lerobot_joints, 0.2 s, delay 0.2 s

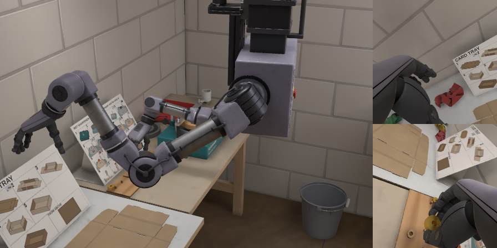R joints 23 14 77 46 -83 -62, 552 -287 132, 0 0 -100, 51 86 0, 23, tips 15 28 124, 22 66 125, 5 66 125, -12 41 57, -27 39 52. L joints 54 27 96 28 -112 3, 593 425 527, 0 0 -100, -100 0 0, 96, tips 15 12 123, 26 -105 124, 5 -106 125, -16 -106 122, -40 -102 103. Torso joints 663. Base. Camera -112 1562 1202, 22 -88 -43, -97 -23 -1
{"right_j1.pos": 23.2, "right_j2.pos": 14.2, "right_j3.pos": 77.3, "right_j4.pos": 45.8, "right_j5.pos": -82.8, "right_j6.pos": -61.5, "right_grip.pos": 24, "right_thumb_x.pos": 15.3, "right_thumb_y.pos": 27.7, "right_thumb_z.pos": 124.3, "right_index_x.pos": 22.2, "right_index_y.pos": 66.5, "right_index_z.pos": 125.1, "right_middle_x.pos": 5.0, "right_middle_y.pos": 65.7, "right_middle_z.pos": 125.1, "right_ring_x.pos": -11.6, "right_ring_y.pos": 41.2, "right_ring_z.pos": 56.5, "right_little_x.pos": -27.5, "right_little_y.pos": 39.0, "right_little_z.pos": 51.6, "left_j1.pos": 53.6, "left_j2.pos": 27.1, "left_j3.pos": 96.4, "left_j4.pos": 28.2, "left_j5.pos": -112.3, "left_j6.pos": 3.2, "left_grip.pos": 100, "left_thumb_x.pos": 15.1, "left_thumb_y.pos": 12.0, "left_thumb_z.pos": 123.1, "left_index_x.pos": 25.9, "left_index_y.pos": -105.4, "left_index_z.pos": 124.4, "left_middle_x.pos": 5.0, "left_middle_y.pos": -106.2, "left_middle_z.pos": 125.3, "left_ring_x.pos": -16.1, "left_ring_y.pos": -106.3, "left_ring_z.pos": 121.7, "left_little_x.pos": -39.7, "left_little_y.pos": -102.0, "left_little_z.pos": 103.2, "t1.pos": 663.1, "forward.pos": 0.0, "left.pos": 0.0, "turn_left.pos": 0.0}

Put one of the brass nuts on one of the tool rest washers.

{"right_j1.pos": 23.2, "right_j2.pos": 28.0, "right_j3.pos": 79.5, "right_j4.pos": 60.8, "right_j5.pos": -89.1, "right_j6.pos": -65.0, "right_grip.pos": 9, "right_thumb_x.pos": 15.8, "right_thumb_y.pos": 38.1, "right_thumb_z.pos": 122.0, "right_index_x.pos": 22.3, "right_index_y.pos": 62.2, "right_index_z.pos": 124.1, "right_middle_x.pos": 5.0, "right_middle_y.pos": 59.1, "right_middle_z.pos": 122.5, "right_ring_x.pos": -11.7, "right_ring_y.pos": 42.7, "right_ring_z.pos": 55.2, "right_little_x.pos": -27.5, "right_little_y.pos": 40.1, "right_little_z.pos": 50.3, "left_j1.pos": 53.7, "left_j2.pos": 27.0, "left_j3.pos": 96.4, "left_j4.pos": 28.0, "left_j5.pos": -112.3, "left_j6.pos": 3.1, "left_grip.pos": 100, "left_thumb_x.pos": 15.0, "left_thumb_y.pos": 12.0, "left_thumb_z.pos": 123.1, "left_index_x.pos": 25.9, "left_index_y.pos": -105.4, "left_index_z.pos": 124.4, "left_middle_x.pos": 5.0, "left_middle_y.pos": -106.2, "left_middle_z.pos": 125.3, "left_ring_x.pos": -16.1, "left_ring_y.pos": -106.3, "left_ring_z.pos": 121.7, "left_little_x.pos": -39.7, "left_little_y.pos": -102.0, "left_little_z.pos": 103.2, "t1.pos": 663.2, "forward.pos": 0.0, "left.pos": 0.1, "turn_left.pos": 0.0}
